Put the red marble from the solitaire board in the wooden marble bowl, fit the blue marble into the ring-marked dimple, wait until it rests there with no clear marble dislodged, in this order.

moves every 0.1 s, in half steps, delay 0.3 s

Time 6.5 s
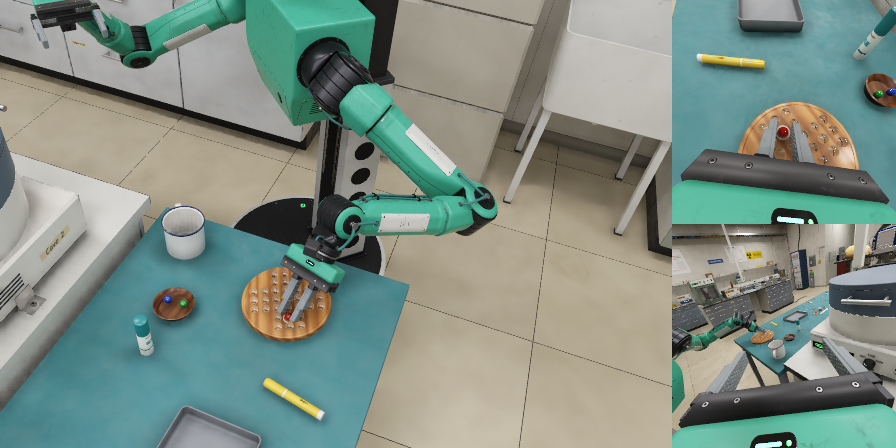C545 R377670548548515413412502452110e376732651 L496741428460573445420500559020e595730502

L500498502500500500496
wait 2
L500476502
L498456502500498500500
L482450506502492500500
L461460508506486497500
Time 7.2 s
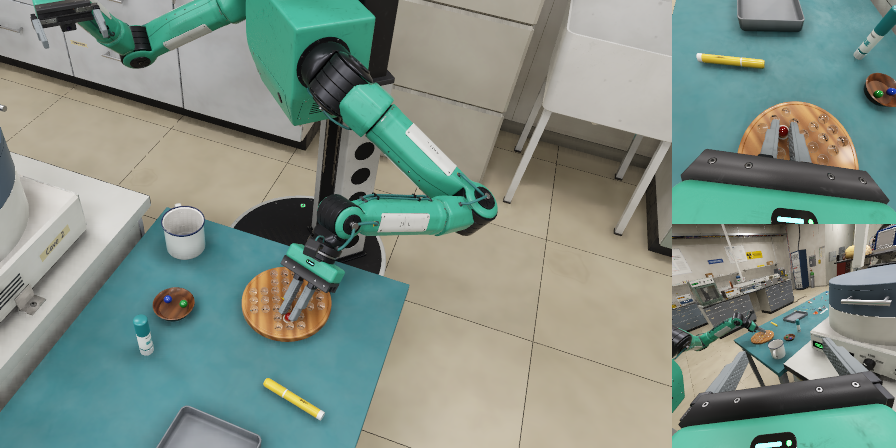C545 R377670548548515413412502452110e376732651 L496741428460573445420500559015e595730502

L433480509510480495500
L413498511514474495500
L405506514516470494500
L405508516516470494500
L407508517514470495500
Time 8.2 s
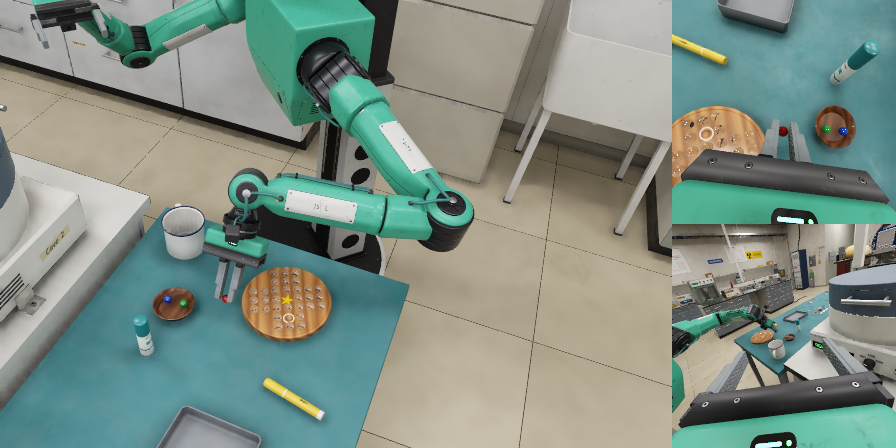C545 R377670548548515413412502452110e376732651 L464735432485584448404500527015e565695458

hold
hold
L480498500
L455500496
L435502492
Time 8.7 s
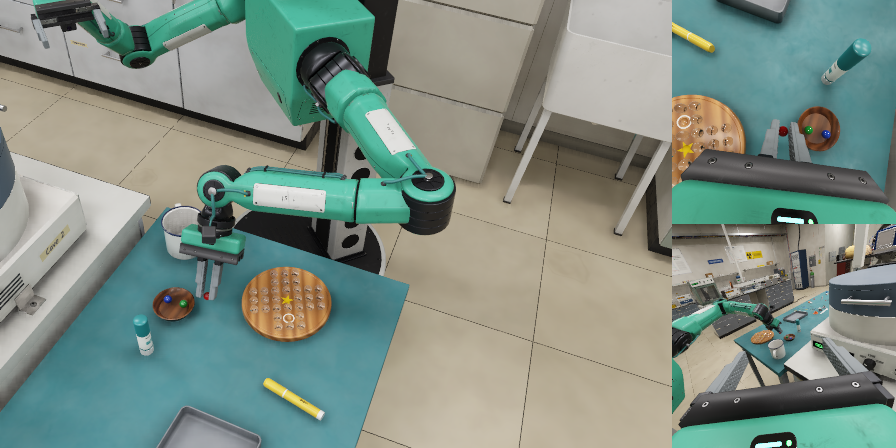C545 R377670548548515413412502452110e376732651 L457735433490587451402500519015e555681453

L427506491e406428485
L439512494
L460520498
L482524500
L494526503
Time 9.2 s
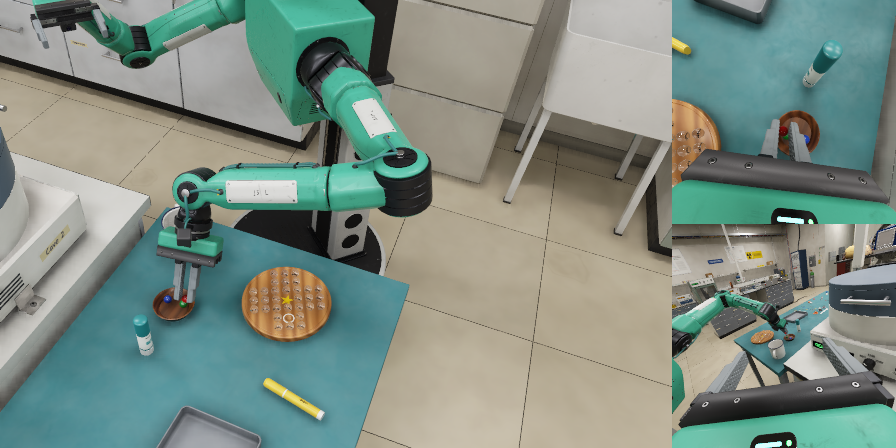C545 R377670548548515413412502452110e376732651 L445736431491586450402500519015e540666450

L500522502500500500500
L500514502
L502506502
L502506504500500500510
L502506502502500500505
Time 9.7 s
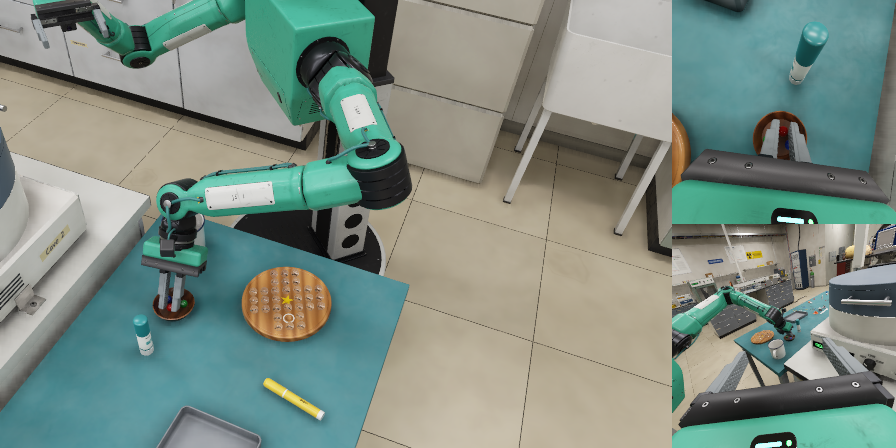C545 R377670548548515413412502452110e376732651 L439743430490586450402500519015e531663449

hold
L502496502500500500500
hold
hold
hold
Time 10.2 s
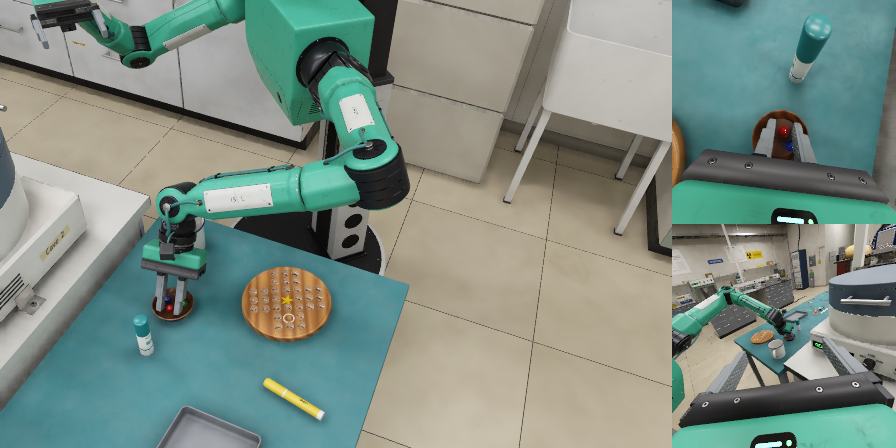C545 R377670548548515413412502452110e376732651 L439744430490587451402500519025e531663449

hold
hold
L502478504
L500462504500498500500
L500464504498492500500
L500478504496482498500
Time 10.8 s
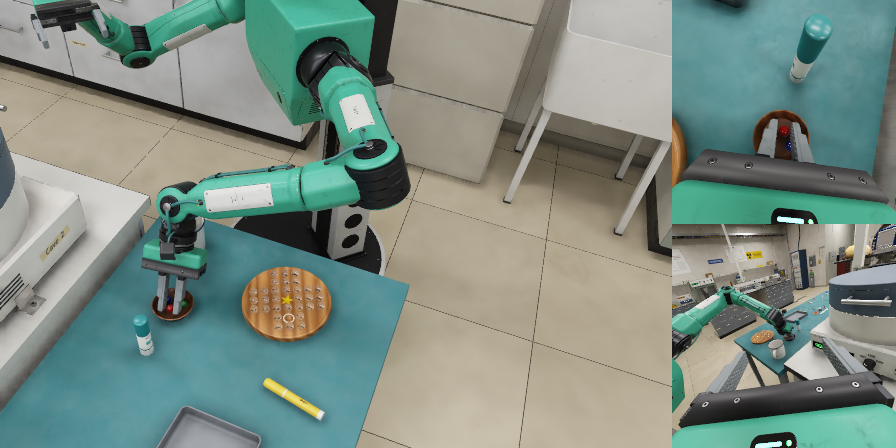C545 R377670548548515413412502452110e376732651 L439744430491586451402500519020e531663449

L501490506496472498500
L499496508496466498500
L499498508496464498500
L499498510494464499500
L501498510494462499500e435468511
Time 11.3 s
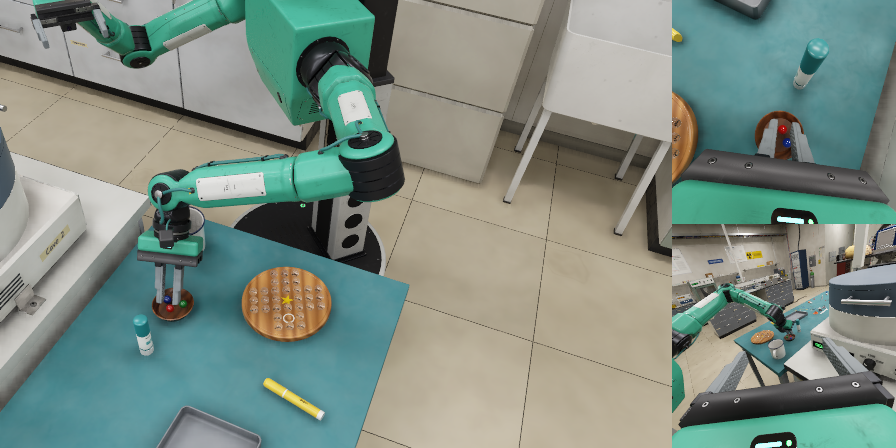C545 R377670548548515413412502452110e376732651 L439738431498586448400501504020e528660449

L501498510496462498500
L499498512496462498500
L499498512494462499500
L501498512494462497500
L501498512496462496500
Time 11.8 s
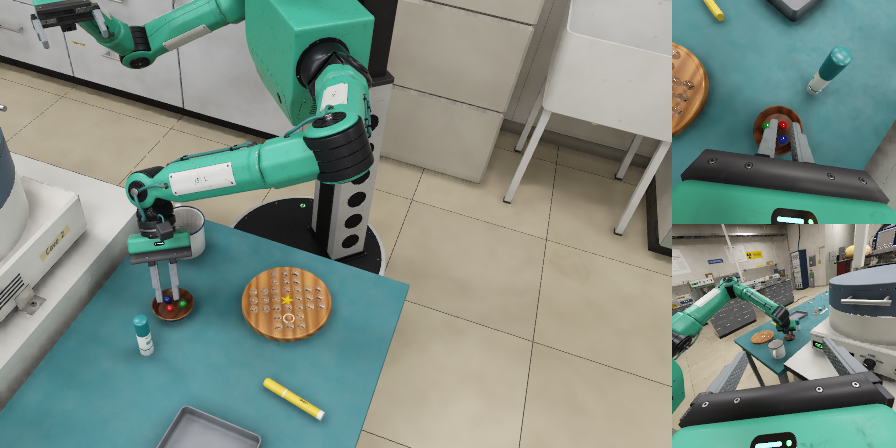C545 R377670548548515413412502452110e376732651 L438738433517583447404501471020e514653451

L499498512496464498500
L499498510494466499500
L501498510496472498500
L501498508498478500500
L501498506498488500500
